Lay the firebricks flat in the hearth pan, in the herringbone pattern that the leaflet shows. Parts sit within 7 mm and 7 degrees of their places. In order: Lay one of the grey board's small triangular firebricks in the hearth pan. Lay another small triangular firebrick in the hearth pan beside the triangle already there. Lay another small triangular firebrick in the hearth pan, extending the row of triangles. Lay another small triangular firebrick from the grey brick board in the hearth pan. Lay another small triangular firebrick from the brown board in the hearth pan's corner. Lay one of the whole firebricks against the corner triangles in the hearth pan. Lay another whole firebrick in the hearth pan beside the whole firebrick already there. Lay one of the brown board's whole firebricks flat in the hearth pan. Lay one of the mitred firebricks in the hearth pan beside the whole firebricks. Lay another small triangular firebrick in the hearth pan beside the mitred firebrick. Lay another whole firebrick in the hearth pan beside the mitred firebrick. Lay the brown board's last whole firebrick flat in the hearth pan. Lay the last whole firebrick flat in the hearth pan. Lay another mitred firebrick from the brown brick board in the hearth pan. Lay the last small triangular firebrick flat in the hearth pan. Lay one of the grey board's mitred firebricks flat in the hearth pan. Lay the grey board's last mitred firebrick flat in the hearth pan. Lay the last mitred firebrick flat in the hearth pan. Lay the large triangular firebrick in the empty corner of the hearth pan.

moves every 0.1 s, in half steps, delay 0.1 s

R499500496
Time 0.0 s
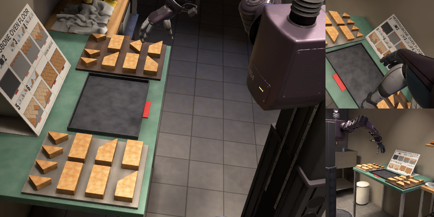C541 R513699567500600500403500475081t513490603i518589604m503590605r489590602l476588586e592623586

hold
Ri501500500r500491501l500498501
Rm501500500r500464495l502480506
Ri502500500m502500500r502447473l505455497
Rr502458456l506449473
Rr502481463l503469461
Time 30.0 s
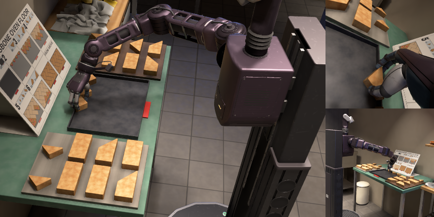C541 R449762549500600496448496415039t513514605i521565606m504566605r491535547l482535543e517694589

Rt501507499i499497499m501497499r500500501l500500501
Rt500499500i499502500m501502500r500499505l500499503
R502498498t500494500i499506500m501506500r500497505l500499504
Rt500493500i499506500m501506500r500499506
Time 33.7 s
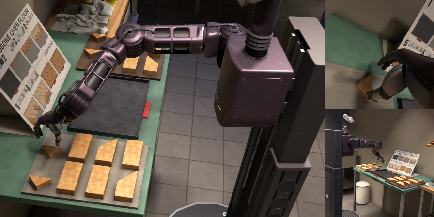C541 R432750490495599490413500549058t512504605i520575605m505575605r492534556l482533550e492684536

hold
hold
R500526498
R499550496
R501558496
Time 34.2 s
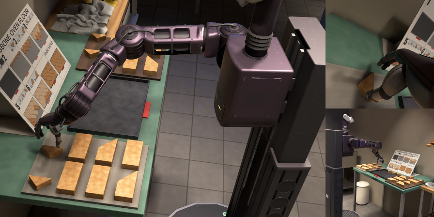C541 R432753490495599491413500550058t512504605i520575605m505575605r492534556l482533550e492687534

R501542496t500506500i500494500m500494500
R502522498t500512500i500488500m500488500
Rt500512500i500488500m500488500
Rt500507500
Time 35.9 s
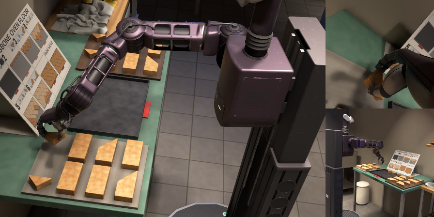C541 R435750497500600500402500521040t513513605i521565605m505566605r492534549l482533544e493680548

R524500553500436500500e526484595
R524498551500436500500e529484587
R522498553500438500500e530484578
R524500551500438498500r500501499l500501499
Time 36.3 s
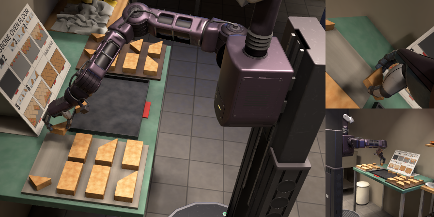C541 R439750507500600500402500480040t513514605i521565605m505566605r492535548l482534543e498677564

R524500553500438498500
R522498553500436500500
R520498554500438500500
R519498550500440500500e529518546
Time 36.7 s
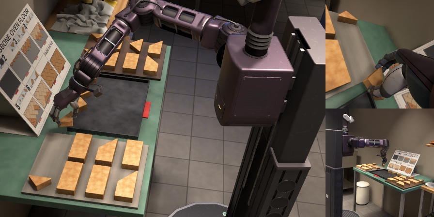C541 R443750517501600500418500443039t513514605i521565605m505566605r492535547l482535542e503673574

R519502546500444500500
R521508543500444500500
R515512534500456502500
R511516523500468502500
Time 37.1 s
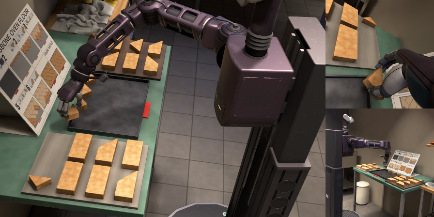C541 R446751526501600500442500418039t513514605i521565605m505566605r492535547l482535542e508682582

R508512511500484500500
hold
hold
R502498498
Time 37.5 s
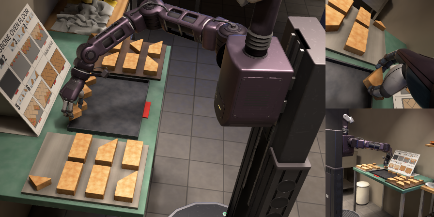C541 R447753529501600500451500413039t513514605i521565605m505566605r492535547l482535542e508684582

hold
R502506498502502500500
R502522498502508500500
R504534497502510500500
R504534497502508500500
R502524498500504502500
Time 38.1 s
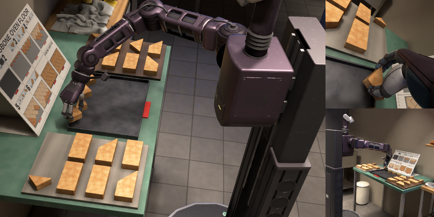C541 R447758529501600501447501415039t513514605i521565605m505566605r492535547l482535542e508686581

R500520500499500504500
R500516502495500509500
R500512502492500511500
R502506500491500509500t501510498m500494498l500500501
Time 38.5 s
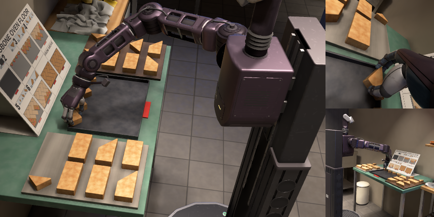C541 R446762529498600499447498416039t513514605i521565605m505566605r492535547l482535542e509689582

R502502498495500507500t500504499i499499500m500498499r499500502l500500502
Rt500497500i499505500m501504500r500499507l501498505
Rt500494500i499507500m501506500r500499505l501498506
Rt500493500i499507500m501506500
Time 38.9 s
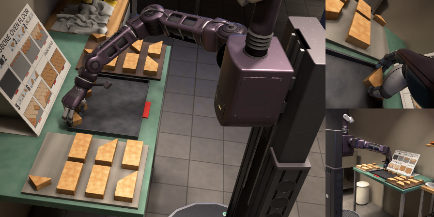C541 R446762529494600496447493416046t513511604i520569605m505569605r492534553l482533547e510691583

R502498500t500495500i499505500m501505500r500500502l500500503
Rt500498500i500503500m500502500
Ri500501500m500499500r500500502
Ri500499500m500499500
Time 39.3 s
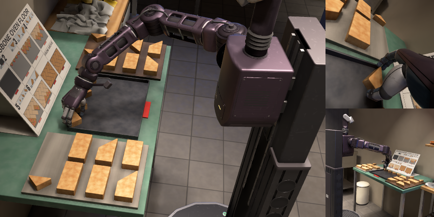C541 R446762529494600496447493416055t512506604i520573605m506572605r492534555l482533550e510691583

Rm500499500r500499501
hold
Ri500499500
hold
R502498498
R502486498
R502468498500500498500e499474504
R503448506501506496500
R502436516503514493500t500502500i500499500
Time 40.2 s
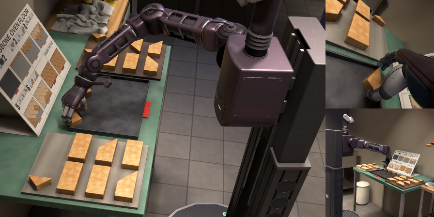C541 R446759529495600496447493416054t512506604i520573605m506572605r492533556l482533550e510686584

R502448538504530489500t500506500i500497500m500497500r500500499l500500499
R501470559502544488500t500501500i500499500m500499500r500501500l501500500
R501490575500558488500l501500500
R502498581497564492500l500500501
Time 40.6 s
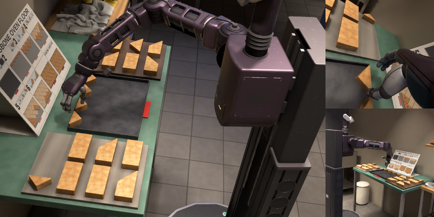C541 R446751537501600498430499429049t513509604i520571605m505571605r492534555l482533550e513678588

R502498585495566497500e536484535
R505498586495566497500
R505498588495568497500
R503500589496570499500r500499500l500500499
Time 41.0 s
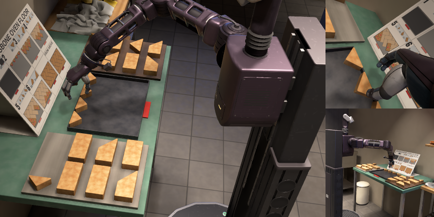C541 R446751553502600495407500464051t512507604i520571605m506571605r492534556l482533551e520676594

R503500587494568499500
R503500587494568501500
R503498587494568501500
R503498587496568501500
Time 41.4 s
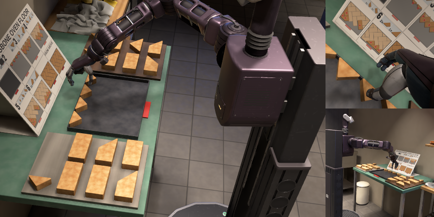C541 R446751570500600490400500507051t512507604i520571605m506571605r492533556l482533550e526678599

R502498585496568501500
R504498584496568503500
R504500584496568503500e505502503
R505498586497568505500e504500501
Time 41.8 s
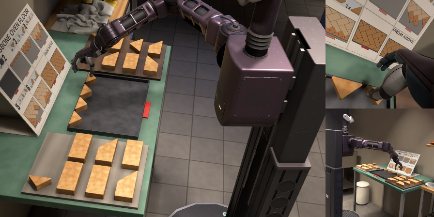C541 R446751586494599488413501549051t512507604i520571605m506571605r492533556l482533550e528679600

R503500587497566505500e493502497
R505500586497568505500e493502495
R504500584497566505500
R504498584499568504500
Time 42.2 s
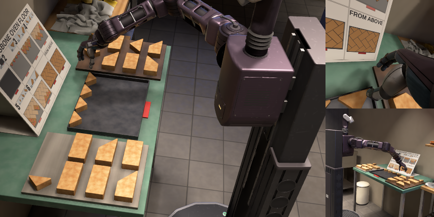C541 R447751603487599490442501581051t512507604i520571605m506571605r492533556l482533550e527680600

R502498585499568504500
R502498585501568506500
R504498578501564506500
R505498572501558504500
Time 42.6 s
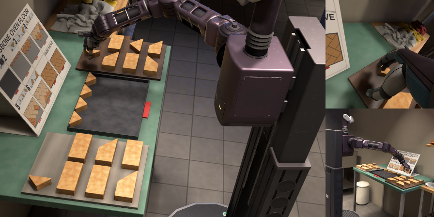C541 R446751619480598495481501598051t512507604i520571605m506571605r492533556l482533550e522682596

R504498554501544504500
R501498536500530502500
R501498518502516502500
hold
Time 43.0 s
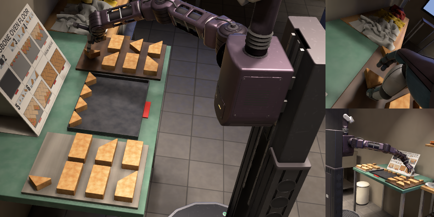C541 R446751629478598501508501600051t512507604i520571605m506571605r492533556l482533550e517685592

R502498500
hold
hold
R508516499
R512532502
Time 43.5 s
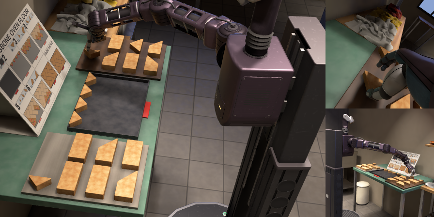C541 R446751630478597502509500600051t512507604i520571605m506571605r492533556l482533550e517685591

R512542502
R504538499
R502530498
R501522496t500506500i500494500m500494500
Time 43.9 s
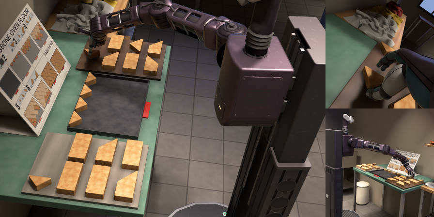C541 R448759630478597502509500600051t512507604i520571605m506571605r492533556l482533550e516689590

Rt500512500i500488500m500488500
Rt500512500i500488500m500488500
R502498498t500511500
Rt500502499i500500499m500499499
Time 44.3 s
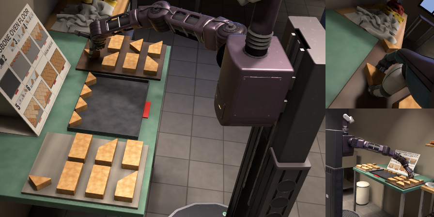C541 R448761630478597502509500600033t512516605i520561606m506561606r492533556l482533550e516690589

Rt501507498i499498499m500498498r500500498l500500498
R502496498t501511498i499496499m499496498l501500498
R502482500500500498500r500500497
R502464500499500496500t501511498i500493499m500493499l501500498
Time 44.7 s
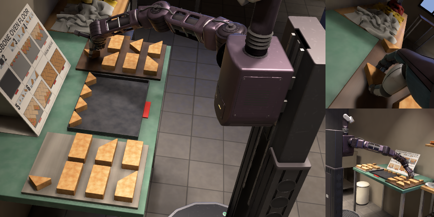C541 R448760630478598502509500600033t513517604i519562605m505562605r492533553l483533548e516690590

R499446496498498488500r500500498e492470499
R501438492499494478500r500500498l500500498
R499450478498484472500t500512498r500500498l500500498
R499472464500472472500
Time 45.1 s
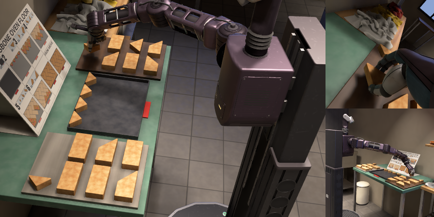C541 R448751629489599500505500600032t513516604i520561605m506561605r492533551l482533546e515685589

R500490445501456482500r500500498l500500498
R504498433501444492500
R507498424498436500500
R507498422499434504500t501512498r500501499l500501499
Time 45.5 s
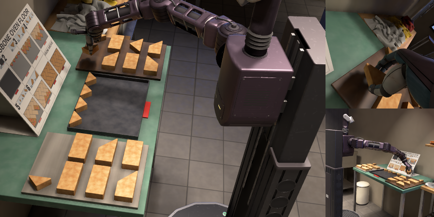C541 R448750618498600499473500596032t512517604i520561605m506561605r492533549l482533544e520681594

R505498422497434505500e545482534
R504498420497434505500
R505498422497434505500
R505498422497434505500r499501499l500501500
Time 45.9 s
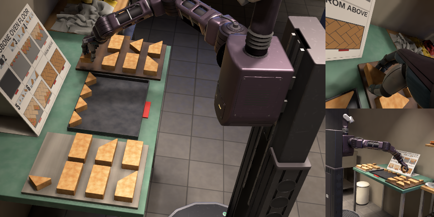C541 R449750603496600497436500576032t512516604i520561605m506561605r492534548l482534543e527679600

R505498422494434503500
R505498422494434503500
R503498423494434503500
R503500423494434503500
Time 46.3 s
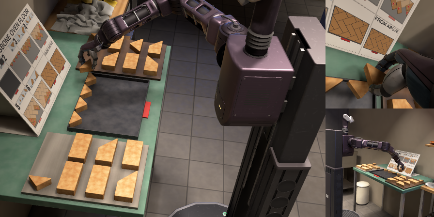C541 R450750588497600492408500538032t512516604i520561605m506561605r491535548l482535543e532679602

R503498423494434501500
R505498422494434501500e492492497
R503498423494434501500e483490492
R502498421494434501500
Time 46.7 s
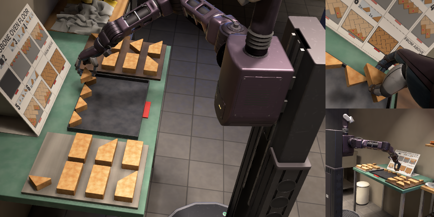C541 R451750575500599488400501502032t512516604i520561605m506561605r491535548l482535543e531678602

R502498421494434501500
R502498421494434499500
R503498423496434499500t502512498r500501499
R502500421496434499500
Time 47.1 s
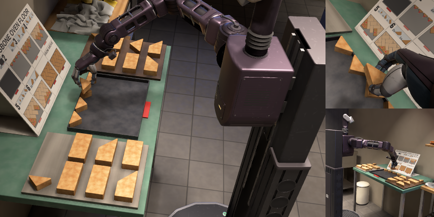C541 R451750561507599486408501461032t512516604i520561605m506561605r491535547l482535543e526679599

R502498421496434499500
R502498421495434497500
R502498421495434497500
R502498421497432496500
